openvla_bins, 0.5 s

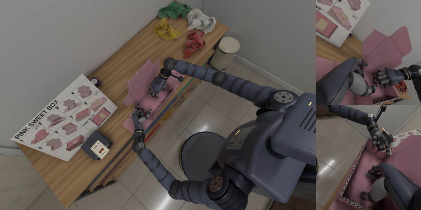R 14 -77 963, 5 35 93, -69 69 -22, 46, tips 17 14 125, 21 76 125, 4 74 125, -12 75 122, -27 77 109. L -72 21 873, 60 -71 36, 80 52 -30, 38, tips 17 -19 125, 20 -102 125, 6 -43 74, -10 -40 66, -21 -39 59. Base. Camera 1749, -4 -36 -93

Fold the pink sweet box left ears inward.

136 99 74 125 125 123 109 126 134 127 128 126 128 128 128 128 128 128 128 128 128 128 128 128 128 128 128 128 105 133 127 128 128 128 128 128 128 128 128 128 128 128 128 128 128 128 128
